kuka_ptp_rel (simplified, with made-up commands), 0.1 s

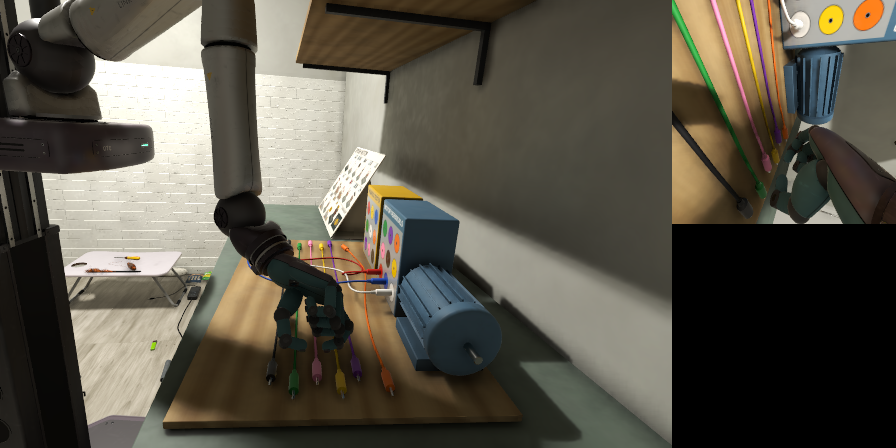R joints 15 70 -4 104 19 -50 -60, 542 -249 865, 10 -74 -67, 99 13 -1, 9, tips 18 30 106, 18 64 108, 6 43 74, -10 40 66, -22 39 59. Torso joints 827. Base. Camera 557 -652 1154, 0 97 -26, 100 1 6

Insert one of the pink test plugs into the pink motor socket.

PTP_REL {A1 -0.64, A2 1.86, A3 0.05, A4 -1.47, A5 1.93, A6 -0.76, A7 -0.17}
GRIP(9.0)
